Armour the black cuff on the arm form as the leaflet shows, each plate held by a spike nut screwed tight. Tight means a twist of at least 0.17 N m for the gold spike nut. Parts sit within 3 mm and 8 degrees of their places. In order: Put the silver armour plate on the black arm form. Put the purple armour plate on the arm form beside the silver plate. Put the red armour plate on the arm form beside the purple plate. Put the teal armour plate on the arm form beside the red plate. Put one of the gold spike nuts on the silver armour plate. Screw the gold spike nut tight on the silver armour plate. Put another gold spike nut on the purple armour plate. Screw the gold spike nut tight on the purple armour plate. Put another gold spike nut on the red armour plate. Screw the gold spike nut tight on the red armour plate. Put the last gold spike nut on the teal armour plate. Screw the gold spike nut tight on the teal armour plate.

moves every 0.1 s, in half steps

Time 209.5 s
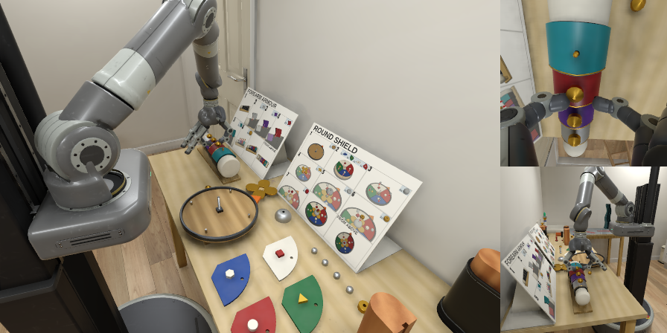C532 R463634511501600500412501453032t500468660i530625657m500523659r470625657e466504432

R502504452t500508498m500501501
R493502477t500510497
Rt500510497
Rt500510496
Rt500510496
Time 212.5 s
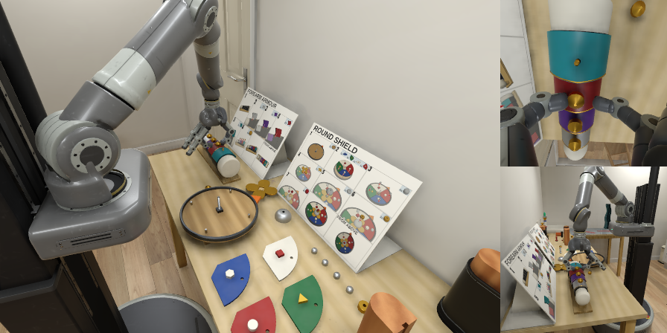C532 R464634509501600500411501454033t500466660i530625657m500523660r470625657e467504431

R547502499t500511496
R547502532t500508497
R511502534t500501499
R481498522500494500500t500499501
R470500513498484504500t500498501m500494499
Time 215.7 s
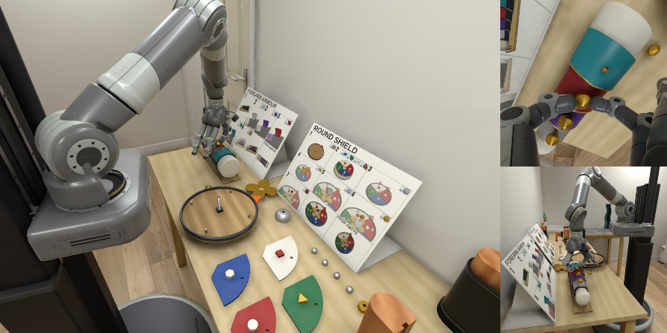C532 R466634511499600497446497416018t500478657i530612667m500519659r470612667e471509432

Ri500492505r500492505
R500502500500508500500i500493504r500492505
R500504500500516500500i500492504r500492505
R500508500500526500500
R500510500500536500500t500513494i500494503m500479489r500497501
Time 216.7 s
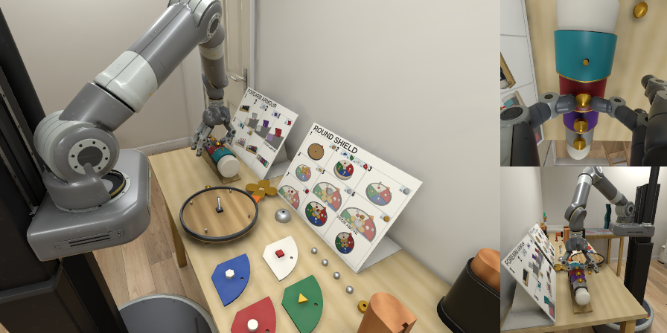C532 R466634512497600499410497456017t500478656i530595676m500519658r470596676e469507433

R502510496499544502500
R502510495498544499500
R501510492498542499500
R501510492500542500500
R501510492500540500500
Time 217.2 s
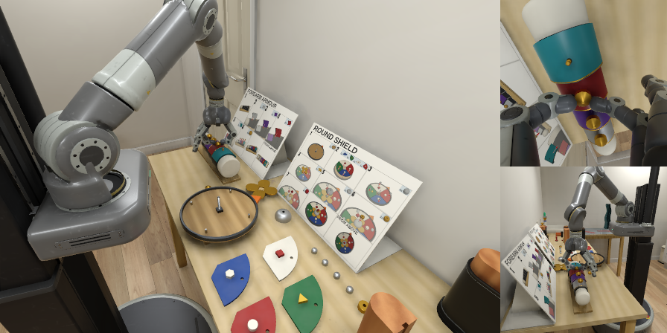C532 R466634513497600500400497493017t500478656i530595676m500518658r470594676e466506433

R500510489500526500500
R500510491
R500510491497504501500
hold
hold
R500506491t500509496m500484492
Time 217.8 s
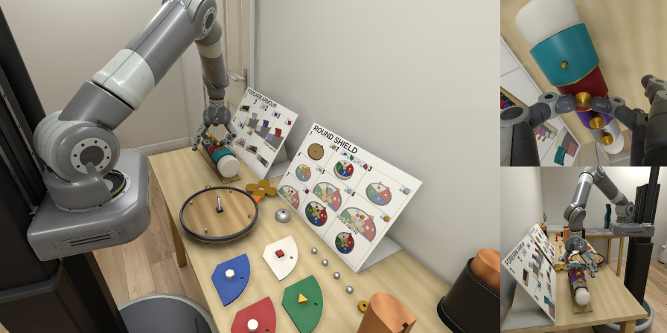C532 R466634512497600500400497501017t500478656i530595676m500518658r470594676e466506433

R500500491t500503499m500494498
R500498491t500499500m500501500
Rt500498499m500502500
Rt500497500m500503500
hold
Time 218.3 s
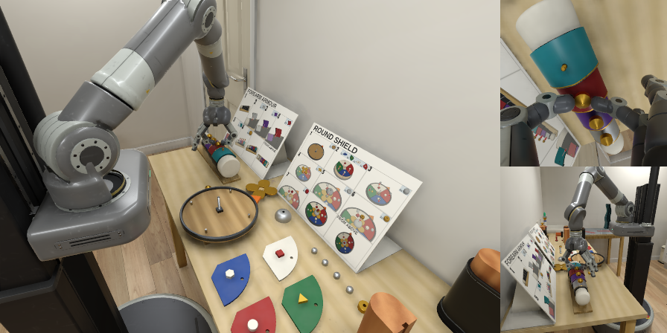C532 R466634511496600499400496502022t500475656i530595676m500521659r470594676e466505433

Rt500498500i500502499m500503500r500502499
Rm500502500
R500498500500494500500m500501500
R500498500500468500500i500506497r500506497
R500500500500440500500t500500501i500516491m500501501r500514493
R501500498500422500500i500517490r500521488
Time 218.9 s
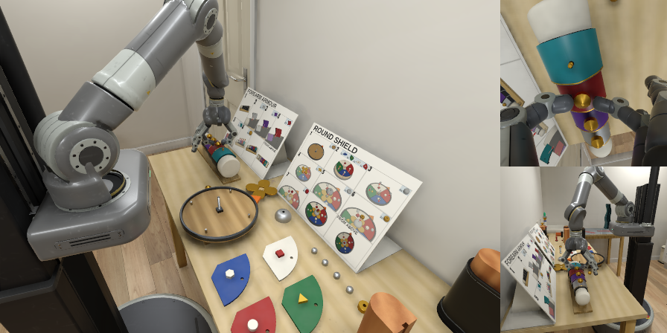C532 R466634511497600498403496477026t500474656i530602673m500523659r470601673e467506433

R501500498502416501500t500500501i500516489
R500500500500420500500i500514490m500501500r500513491
R500500500500430500500i500510492m500501500r500509493
R500500500500448500500i500507495r500507494
R501502498500466500500i500503497
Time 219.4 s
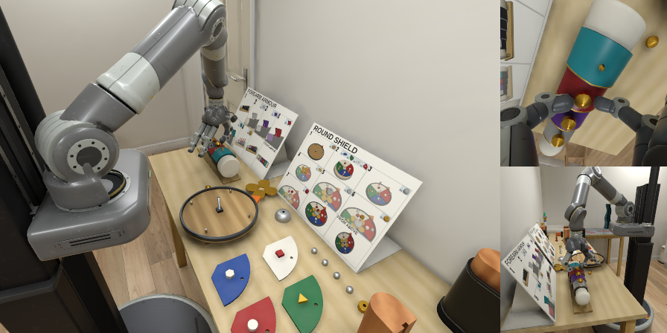C532 R466634511498600497440496420027t500474657i530623658m500524660r470623659e471509432

R500500500500484500500
Ri500501499
Ri500503497
Ri500503497
Rt500504500i500503497m500496500
Rt500505500m500495500
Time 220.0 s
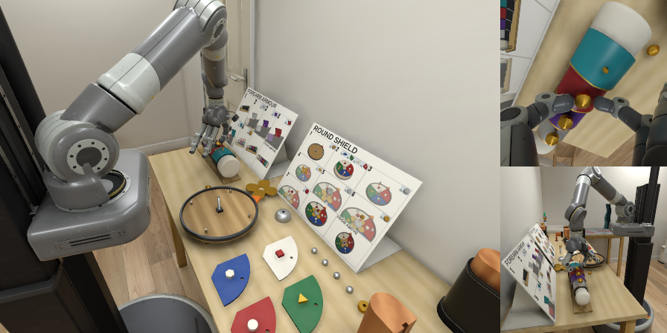C532 R466634511499600497446496416026t500474657i530620661m500524660r470624657e471509432

hold
Rt500499500m500495500
R498500499t500501499m500496498r500499501
Rt500507496i500501499m500488493r500494505
Rt500512494i500497503m500481489r500493506
Rt500513493i500493505m500480489r500492506
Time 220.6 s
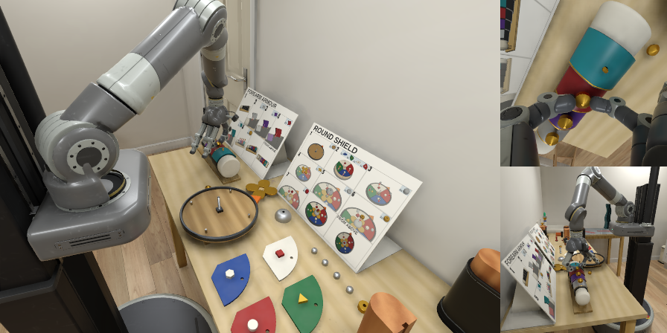C532 R466634511499600497446496416018t500477657i530619662m500518658r470620661e471509432

R500500500t500514494i500493506m500480490r500492506
Ri500493505r500492506
Ri500492505r500492505
Ri500492505m500479489r500492505
Rt500513493i500493504r500492505
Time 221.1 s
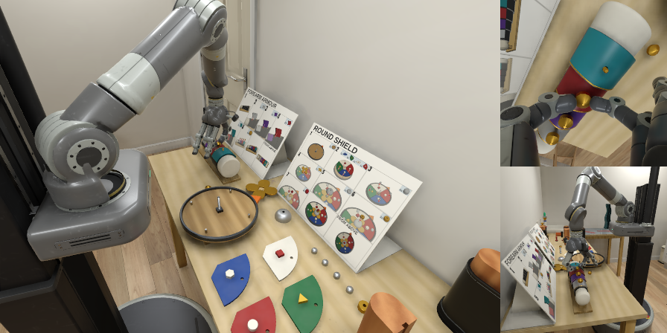C532 R466633511499600497446496416017t500478657i530608670m500519659r470609669e471509432

Ri500493504r500492505
R500504500500508500500r500492505
R499508497500518500500i500495502r500493504
R499510497500528500500
R499512497500536500500i500497501r500498501
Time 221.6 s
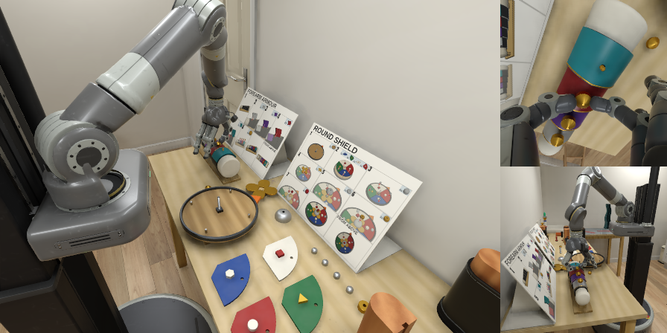C532 R466634511498600497436497423018t500478657i530598675m500519659r470598676e471509432

R499514497500540500500i500496501
R502514496497540501500
R502514496497532501500
R500514496500522500500
R501514494500516500500
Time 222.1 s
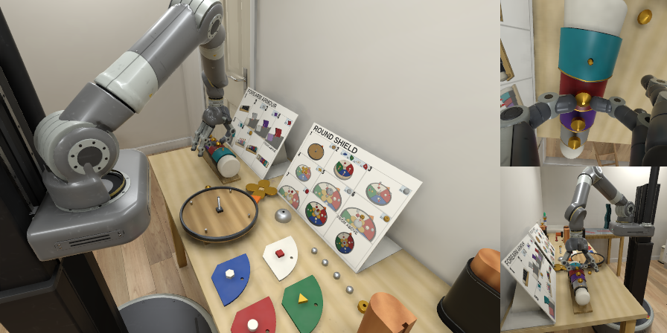C532 R466634512498600498416497446017t500478657i530594676m500519659r470597676e469508432

R501514494497514501500
R501512494497516501500
R501512492499518502500
R501512492499528502500
R501514492497536501500
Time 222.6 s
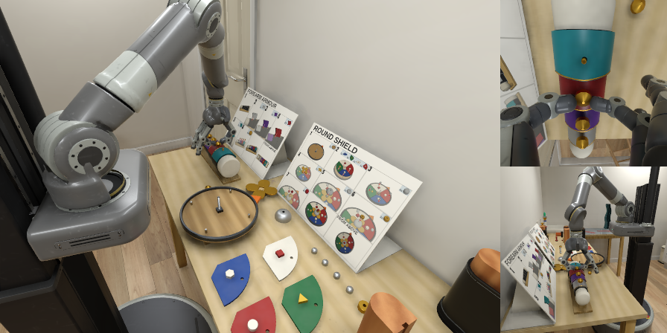C532 R466634512497600499410497457017t500478657i530594676m500519659r470597676e468507433

R501514492497530501500e504504502
R501512492499522502500e507504499
R501514492499518502500e503504499
R500514491500516500500e500502500
R500512491497516501500
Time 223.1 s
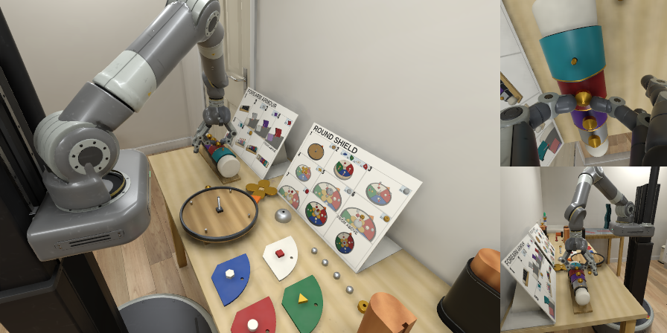C532 R466634512497600500402497479017t500478657i530594676m500519659r470597676e468507432

R500514491497516501500
R500514491499526502500
R500512491499534502500
R500514491497526501500
hold
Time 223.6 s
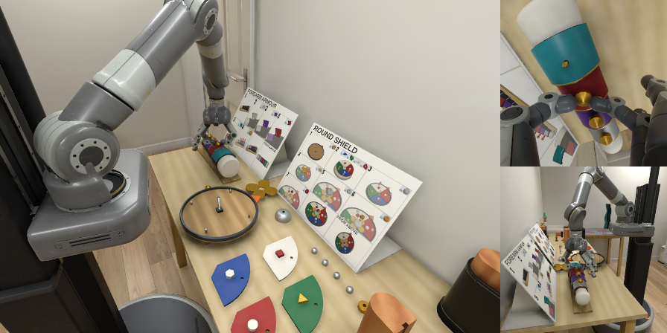C532 R466634512497600500400497500017t500478657i530594676m500519659r470597676e466506433

hold
R498508490499502502500t500510496m500484492
R498502490t500503499m500494498
Rt500499500m500501500
R500502491t500498499m500502500
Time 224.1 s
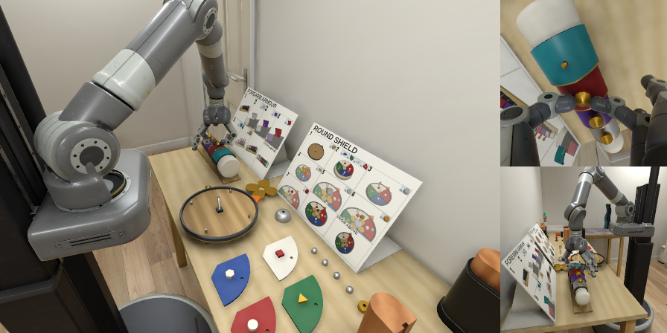C532 R466633512497600500400497501018t500477657i530594676m500519659r470597676e466506433

Rt500497500m500503500
Rt500497500m500503500
Ri500504498m500503500r500503498
Rt500498500
R500498500500494500500t500499500i500505498r500505498
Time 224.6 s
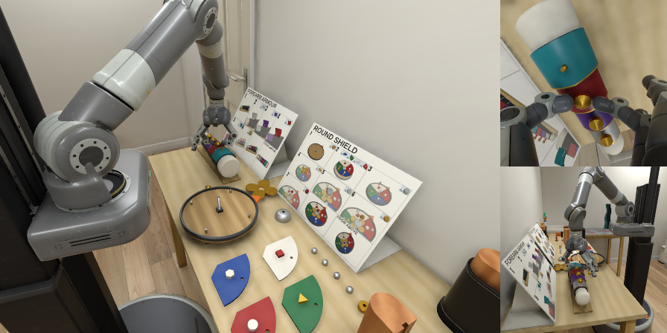C532 R466634511496600499400496502026t500474657i530597675m500523659r470599675e467505432

R500498500500468500500i500513493r500514492
R500500500500440500500t500500501i500515491m500501500r500516490
R500502500500422500500i500519488r500517488
R501502498500416500500i500515490r500512491
R501500498500420500500i500511492r500508493
